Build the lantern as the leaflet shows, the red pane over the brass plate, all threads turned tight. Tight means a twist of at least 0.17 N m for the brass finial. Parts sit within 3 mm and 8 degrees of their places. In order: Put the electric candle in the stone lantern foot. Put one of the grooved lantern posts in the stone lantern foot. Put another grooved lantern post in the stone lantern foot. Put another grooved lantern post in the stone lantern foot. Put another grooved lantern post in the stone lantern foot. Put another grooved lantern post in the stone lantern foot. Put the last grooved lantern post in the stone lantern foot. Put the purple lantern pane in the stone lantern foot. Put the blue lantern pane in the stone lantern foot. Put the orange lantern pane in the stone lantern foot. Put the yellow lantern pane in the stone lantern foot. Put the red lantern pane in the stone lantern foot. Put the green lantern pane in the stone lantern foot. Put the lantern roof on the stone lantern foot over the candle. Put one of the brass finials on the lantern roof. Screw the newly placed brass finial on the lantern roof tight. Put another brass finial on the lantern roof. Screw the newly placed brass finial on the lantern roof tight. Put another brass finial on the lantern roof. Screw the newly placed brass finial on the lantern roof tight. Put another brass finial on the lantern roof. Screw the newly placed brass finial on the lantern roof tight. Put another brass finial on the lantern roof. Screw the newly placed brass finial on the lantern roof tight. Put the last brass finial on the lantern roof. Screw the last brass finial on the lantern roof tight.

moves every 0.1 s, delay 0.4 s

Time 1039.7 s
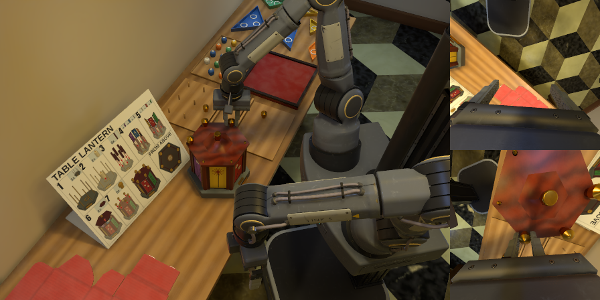C552 R504752470500600500400500502023e560638480 L512721342500600500520500402110e587640337

R501499500500512500500
hold
hold
R501499500500501500510
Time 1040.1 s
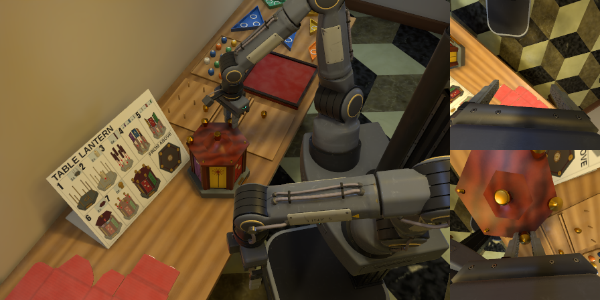C552 R504752470500600500436500577023e560638477 L512721342500600500520500402110e587640337

hold
hold
hold
R501497501500499500500
R501486502500489500500
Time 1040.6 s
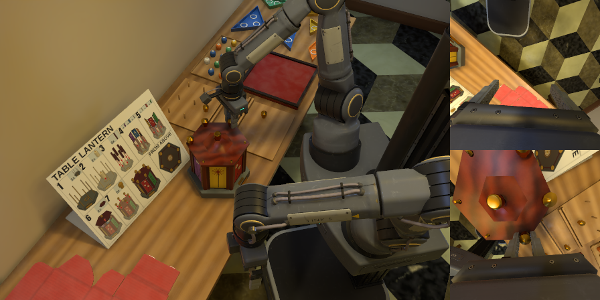C552 R504752470500600500444500583023e560638476 L512721342500600500520500402110e587640337

R499474506500476500500
R492469520500462500500
R486473536500452500500
R482488546500451500500
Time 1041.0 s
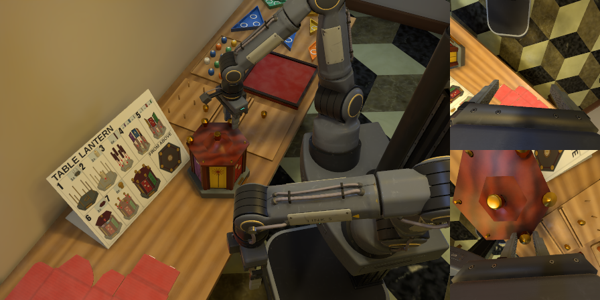C552 R504751470500600500444500583033e560638477 L512721342500600500520500402110e587640337

R480503549500453500500
R481518547500453500500
R482530546500452500500
R482538545500451500500
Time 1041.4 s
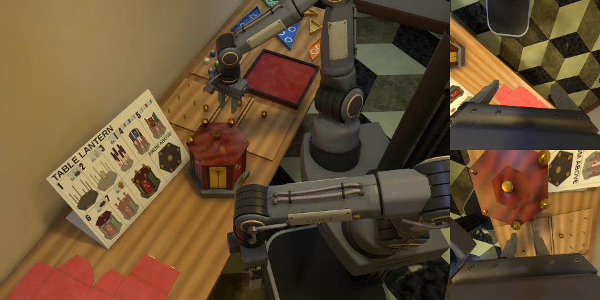C552 R501740479500600500411500545033e566638484 L512721342500600500520500402110e587640337

R482541546500450501500
R482540545500451501500
R482542546501450501500
R484543539501456501500
